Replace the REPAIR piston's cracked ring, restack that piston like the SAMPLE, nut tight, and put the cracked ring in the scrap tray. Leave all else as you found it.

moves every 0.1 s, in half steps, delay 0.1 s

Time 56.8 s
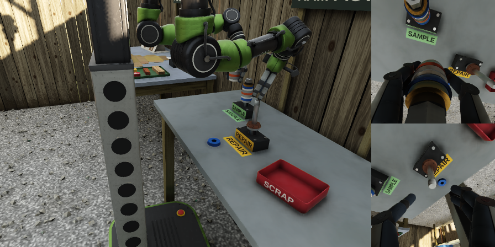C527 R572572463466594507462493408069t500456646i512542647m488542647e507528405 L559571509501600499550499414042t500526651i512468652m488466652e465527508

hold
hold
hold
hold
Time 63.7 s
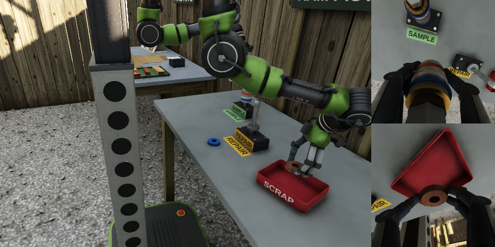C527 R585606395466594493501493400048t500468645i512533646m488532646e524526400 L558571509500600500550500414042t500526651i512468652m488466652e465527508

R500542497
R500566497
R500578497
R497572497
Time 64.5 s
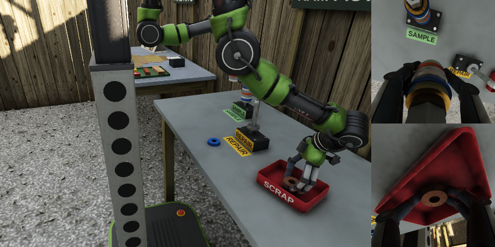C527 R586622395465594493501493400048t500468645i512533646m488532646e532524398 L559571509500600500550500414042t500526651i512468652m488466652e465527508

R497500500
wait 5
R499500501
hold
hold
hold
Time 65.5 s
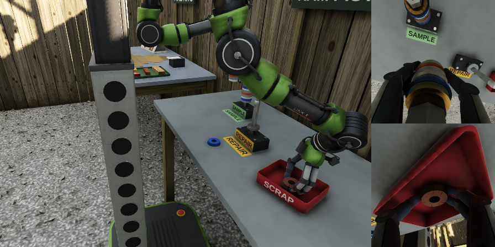C527 R585622395466594493501493400048t500468645i512533646m488532646e533524398 L558571509500600500550500414042t500526651i512468652m488466652e465527508

R499492501t500511498i500490498m500492498
R497482500t500504500i500497500m500497500
R497462500t500499500i500501500m500501500
R496440502t500498500i500502500m500502500
R489422509501500499500t500497500i500503500m500503500
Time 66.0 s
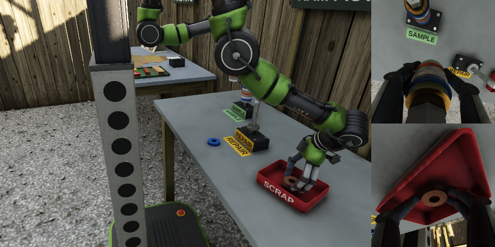C527 R586620395466594493501493400050t500467645i512534647m488532647e531524398 L559571509500600500550500414042t500526651i512468652m488466652e465527508

R480416522501500496500t500496500i500504500m500504500
R456436549501500493500t500490500i500509500m500510500
R435462576502500489500i500507500
R418488599503498487500
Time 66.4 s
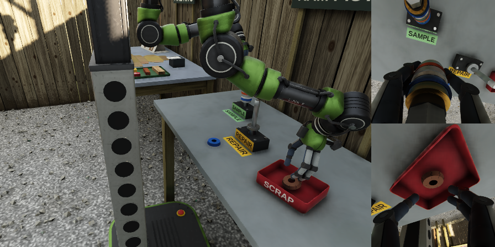C527 R584609398468594494500493400059t500462645i512539647m488537647e522526401 L558571509500600500550500414042t500526651i512468652m488466652e465527508

R412502609503498484500i500502500
R409506612505500483500
R408508611505500483500
R408508611505500483500
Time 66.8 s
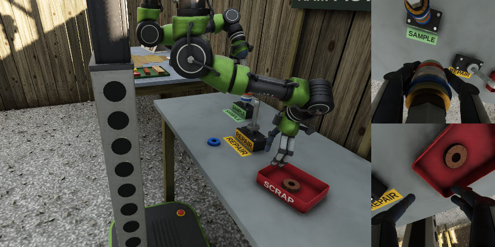C527 R571608414475597494501494400071t500455645i512543647m488543647e503528404 L558571509500600500550500414042t500526651i512468652m488466652e465527508

R408510611505500483500
R408510611506500484500
R408510611506500484500
R408510611506500484500
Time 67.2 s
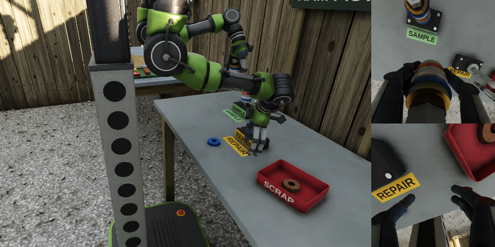C527 R556610433485599496500496400071t500455645i512543647m488543647e484525398 L558571509500600500550500414042t500526651i512468652m488466652e465527508

R409510612505500483500
R410510610506500481500
R412510606507500483500
R422510591508500485500
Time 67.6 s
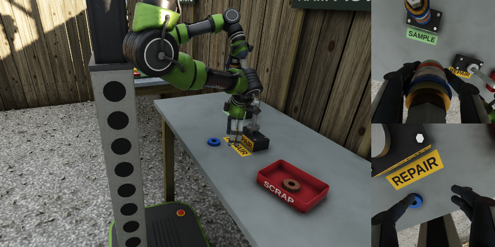C527 R543611450494600497500497400071t500455645i512543647m488543647e483523384 L558571509500600500550500414042t500526651i512468652m488466652e465527508

R439506575506500490500
R459504549
hold
hold
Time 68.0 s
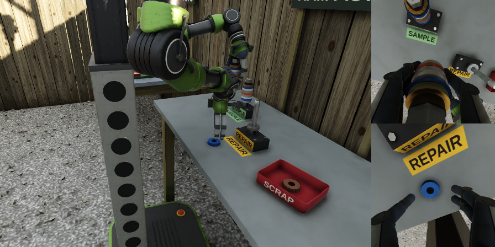C527 R534612461500600499500499400071t500455645i512543647m488543647e488523379 L558571509500600500550500414042t500526651i512468652m488466652e465527508

hold
hold
hold
R499518499499500499500t500503500i500497500m500497500
R497536500t500505500
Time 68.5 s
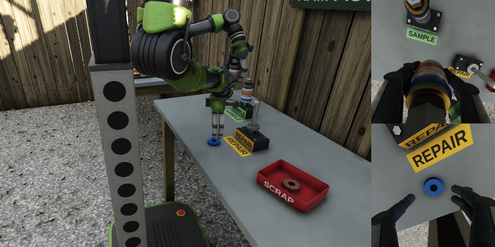C527 R533612462500600500500500400071t500455645i512543647m488543647e489523379 L558571509500600500550500414042t500526651i512468652m488466652e465527508

R496552499t500503500
R496556499499498499500t500506500i500496500m500496500
R496552499t500499500i500499500m500499500
R497542500t500499500
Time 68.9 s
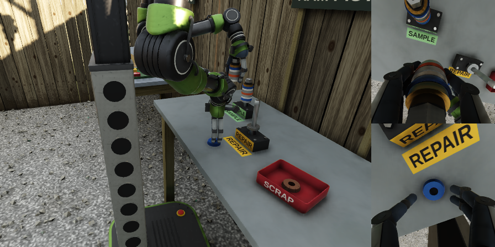C527 R533619462500600499500499400064t500459645i512541647m488541647e490524381 L558571509500600500550500414042t500526651i512468652m488466652e465527508

R497526500i500501500
hold
hold
hold
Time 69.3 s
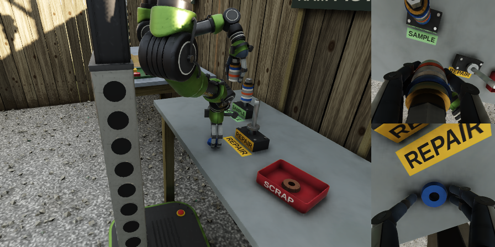C527 R533624462501600499501499400064t500459645i512540647m488540647e492524383 L558571509500600500550500414042t500526651i512468652m488466652e465527508

hold
Rm500501500
Rt500508500i500492500m500492500
Rt500512500i500488500m500488500
hold
Rt500512500i500488500m500488500
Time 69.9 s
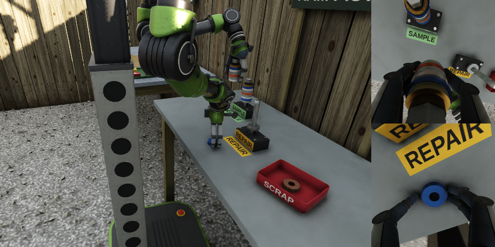C527 R533624462501600499501499400055t500463645i512536647m488536647e492524383 L558571509500600500550500414042t500526651i512468652m488466652e465527508

Rt500503499i500497499m500497499
Rt500509498i500494499m500494499
Rt500514496i500491497m500490497
Rt500516496i500490498
Rt500516496i500488497m500488497
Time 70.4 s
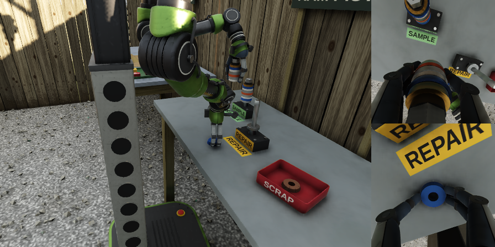C527 R533624462501600499501499400042t500470645i512529646m488530646e492524383 L558571509500600500550500414042t500526651i512468652m488466652e465527508

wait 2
R497494497
R497486497
R497476497
R499470499
R499460499
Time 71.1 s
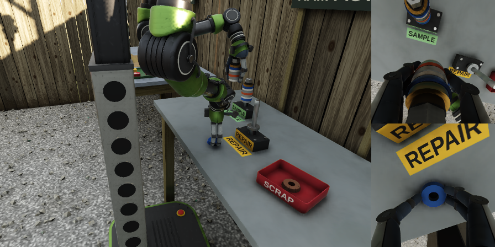C527 R533623462501600499501499400042t500470645i512529646m488530646e492524382 L558571509500600500550500414042t500526651i512468652m488466652e465527508

R500450500
R506430500
R514412499
R531396501
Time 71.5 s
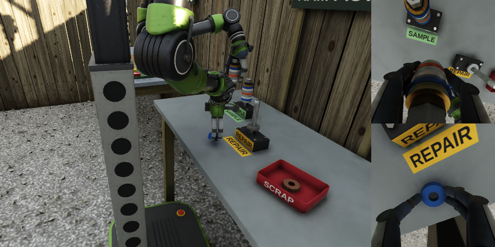C527 R533616462501600499501499400042t500470645i512529646m488530646e490523380 L558571509500600500550500414042t500526651i512468652m488466652e465527508

R550386501
R565382502
R572380500
R575380502497500500500
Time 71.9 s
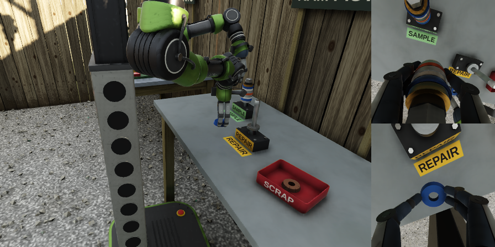C527 R541597462500600499501499400042t500470645i512529646m488530646e486523382 L558571509500600500550500414042t500526651i512468652m488466652e465527508

R577380501
R579382501
R585388500
R595408501
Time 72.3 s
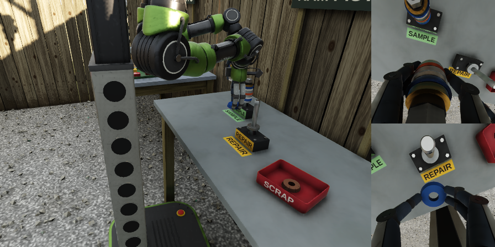C527 R552581463500600499501499400042t500470645i512529646m488530646e488525388 L558571509500600500550500414042t500526651i512468652m488466652e465527508

R601436501
R588476500
R567512500
R538532499
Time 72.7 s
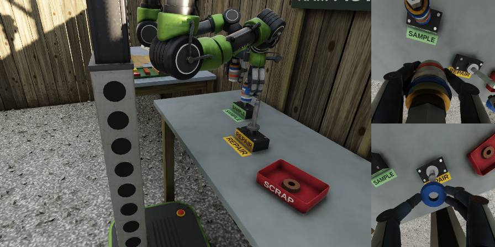C527 R567569463500600498501498400042t500470645i512529646m488530646e497527398 L558571509500600500550500414042t500526651i512468652m488466652e465527508

R517536499
R501526499
hold
R497506500
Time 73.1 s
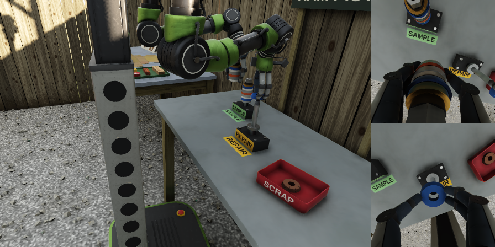C527 R572574463500600498501498400042t500470645i512529646m488530646e499527400 L558571509500600500550500414042t500526651i512468652m488466652e465527508

hold
hold
hold
hold
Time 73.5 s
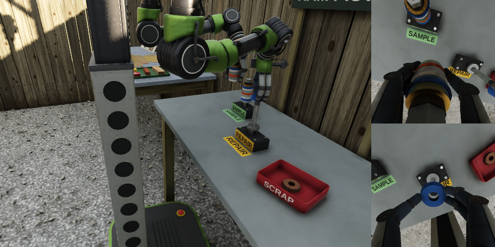C527 R572575463500600498501498400042t500470645i512529646m488530646e499527400 L558571509500600500550500414042t500526651i512468652m488466652e465527508

R497500497
R497502497
hold
R499502499
hold
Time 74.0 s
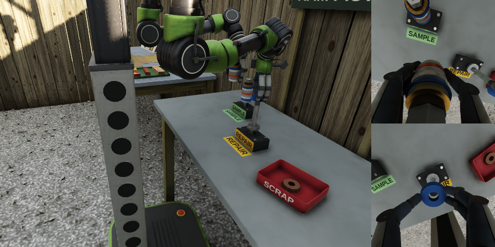C527 R571576463500600498501498400042t500470645i512529646m488530646e499527400 L558571509500600500550500414042t500526651i512468652m488466652e465527508

hold
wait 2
R499502499
R499508499
R497514497
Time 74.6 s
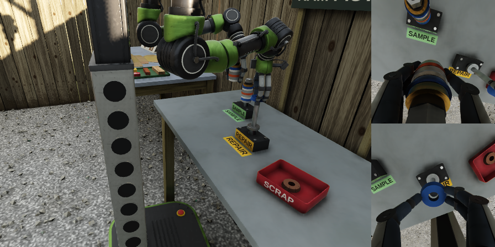C527 R572576463500600498501498400042t500470645i512529646m488530646e499527400 L558571509500600500550500414042t500526651i512468652m488466652e465527508

R499518499
R497522497
R499532499
R499542499
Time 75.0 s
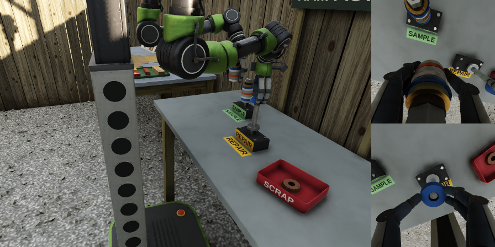C527 R572579463500600498501498400042t500470645i512529646m488530646e499527400 L558571509500600500550500414042t500526651i512468652m488466652e465527508

R499552499
R499558499
R499562499
R499564499
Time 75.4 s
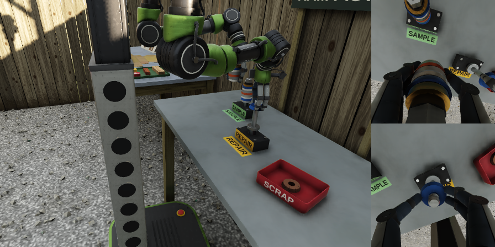C527 R572586463500600498501498400042t500470645i512529646m488530646e499527400 L558571509500600500550500414042t500526651i512468652m488466652e465527508

R499564499
R499562499
R499554499
R499544499
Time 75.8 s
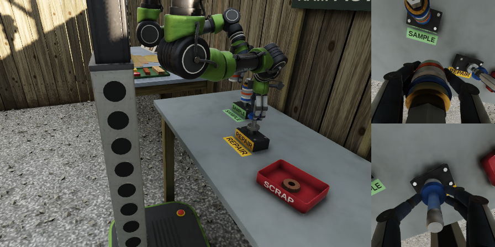C527 R572596463500600498501498400042t500470645i512529646m488530646e500528400 L558571509500600500550500414042t500526651i512468652m488466652e465527508

R499528499
hold
hold
hold
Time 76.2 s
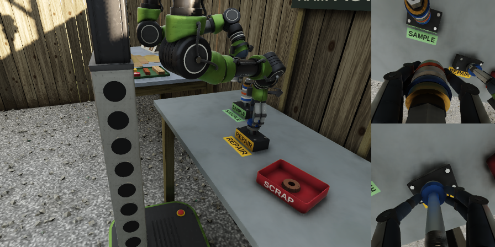C527 R572601463500600498501498400042t500470645i512529646m488530646e501528401 L558571509500600500550500414042t500526651i512468652m488466652e465527508

hold
R499474499t500511498i500491498m500491498
R499446499t500504499i500497499m500497499
R499410499t500499500i500501500m500501500
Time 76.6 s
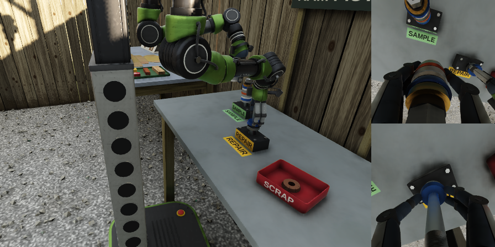C527 R572599463500600498501498400043t500470645i512529646m488530646e500528400 L558571509500600500550500414042t500526651i512468652m488466652e465527508

R499386499t500498500i500502500m500502500
R497370497t500494500i500507500m500506500
R498368490t500487501i500514501m500513501
R507392456t500488501
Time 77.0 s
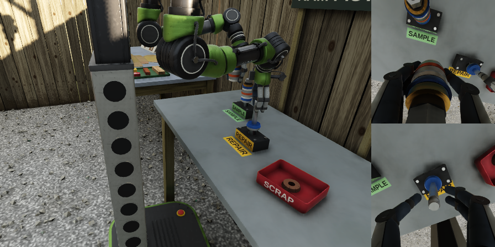C527 R572583463501600498501498400048t500467645i512532646m488532646e499527400 L558571509500600500550500414042t500526651i512468652m488466652e465527508

R518424417i500509500 L500494497
R528458381 L503494484
R534480362 L509494465
R538492352t500499500 L516496440500500503500
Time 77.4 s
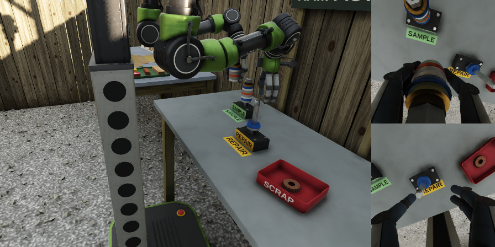C527 R576571448500600499501499400069t500457646i512543647m488542647e496527400 L559571507500600500550500414042t500526651i512468652m488466652e466527509

R538498349 L522496418
R539500347 L528496399497500503500
R536500353 L531494389497498503500
R532500373 L533494385
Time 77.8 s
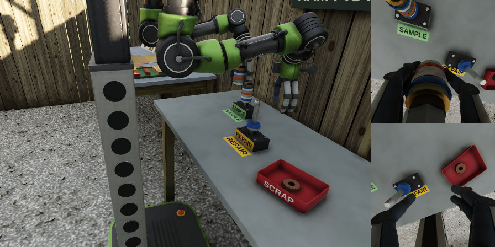C527 R581571428500600499501499400069t500456646i512543646m488542647e495527403 L562571496499600500550500414042t500526651i512468652m488466652e468527510

R525500399 L532494382497500503500
R516500434 L532494382497500503500
L531496383497500503500
L530500390497500503500
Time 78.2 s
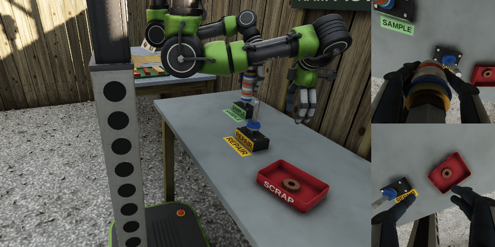C527 R585571413500600499501499400069t500456646i512543646m488542647e500528405 L568571478497600499551501414042t500526651i512468652m488466652e476528511

L525506402497500503500
L520516429
R497498500 L510524458
L503520481
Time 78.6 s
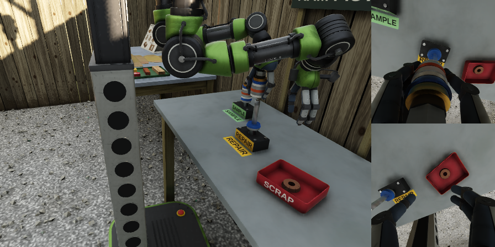C527 R585571412500600498501498400069t500456646i512543646m488542647e500528405 L572573463495600498551501414042t500526651i512468652m488466652e484527508

hold
hold
hold
hold
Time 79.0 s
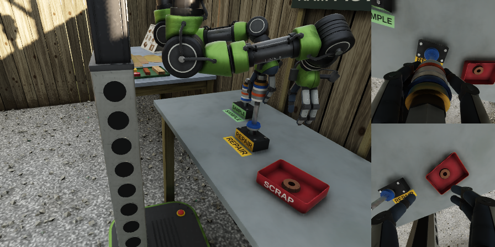C527 R585571412500600498501498400069t500456646i512543646m488542647e500528405 L573576462495600498551501414042t500526651i512468652m488466652e485527507

hold
hold
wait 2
L496494502
L495494503
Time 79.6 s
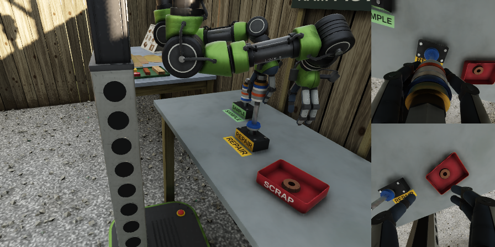C527 R585571412500600498501498400069t500456646i512543646m488542647e500528405 L573576462495600497551500414042t500526651i512468652m488466652e485527507

hold
hold
hold
hold
L497496500
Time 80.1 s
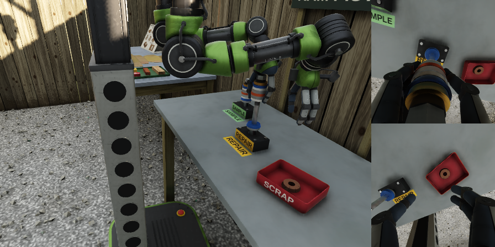C527 R585571412500600498501498400069t500456646i512543646m488542647e500528405 L572576462495600497551500414042t500526651i512468652m488466652e485527508

L497500500
L499504499
L497508500
L497506500
L497502500
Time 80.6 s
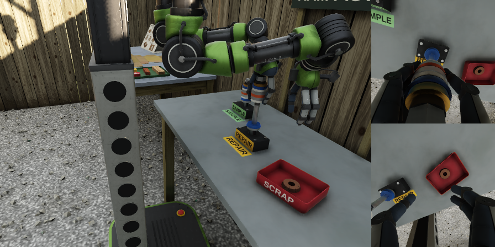C527 R585571412500600498501498400069t500456646i512543646m488542647e500528405 L572577462495600497551500414042t500526651i512468652m488466652e485527508

hold
hold
hold
L497508500
L497524500
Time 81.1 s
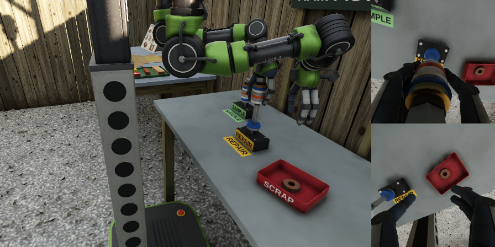C527 R585571412500600498501498400069t500456646i512543646m488542647e500528405 L572578462495600497551500414042t500526651i512468652m488466652e485527508

L497538500
L497544500
L497546500
L497548500
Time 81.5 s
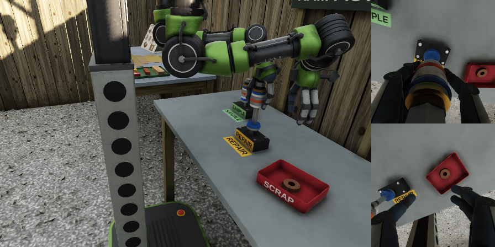C527 R585571412500600498501498400069t500456646i512543646m488542647e500528405 L572584462495600498551500414042t500526651i512468652m488466652e485527508

L497550500
L497548500
L497544500
L497536500
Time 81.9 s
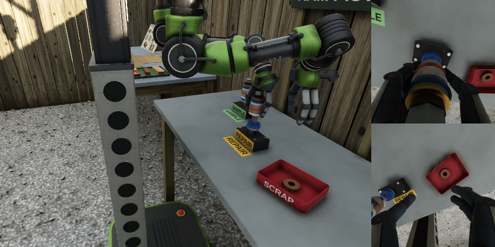C527 R585571412500600498501498400069t500456646i512543646m488542647e500528405 L572592462495600498551501414042t500526651i512468652m488466652e485527507

L497532500
L497526500
L497524500
L497522500
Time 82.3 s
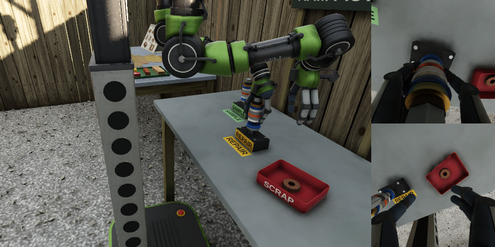C527 R585571412500600498501498400069t500456646i512543646m488542647e500528405 L572598462495600498551501414042t500526651i512468652m488466652e486527507

hold
L497506500
hold
hold
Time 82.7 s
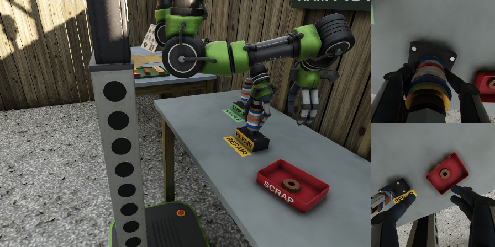C527 R585571412500600498501498400069t500456646i512543646m488542647e500528405 L572601462495600498551500414042t500526651i512468652m488466652e486527507

hold
L496476502500500497500t500480494i500517497m500516497
L496450502t500493499i500506500m500506500
L496416502502500494500t500501500i500499500m500499500
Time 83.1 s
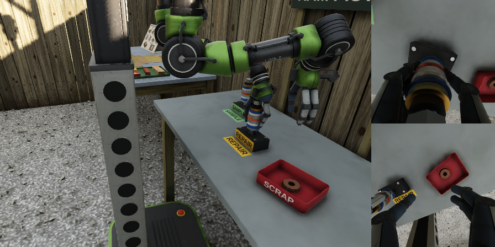C527 R585571412500600498501498400069t500456646i512543646m488542647e500528405 L572600462496600498551500414042t500526651i512468652m488466652e485527507

L495390503504500493500t500501499i500498499m500498499
L488388513504500493500t500501499i500498499m500498499
L479408524504500496500t500502499i500497499m500497499
L477442535503500497500t500505496i500498497m500499497
